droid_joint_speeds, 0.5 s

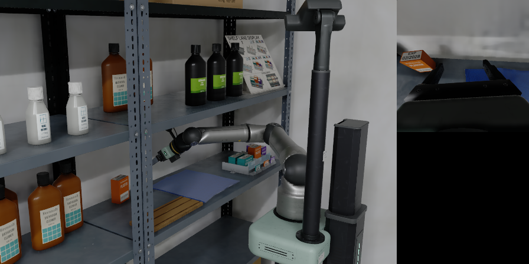R joints 56 85 94 113 52 -59 60, 687 14 988, 79 12 -60, 15 -99 0, 96. Torso joints 521. Base. Camera -510 1388 1554, 56 -79 -23, -82 -58 0

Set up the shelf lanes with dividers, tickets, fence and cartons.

[-0.55, 0.01, -0.05, -0.22, -0.22, -0.16, 0.25, 0.13, 0.000, 0.000, 0.000, 0.000]
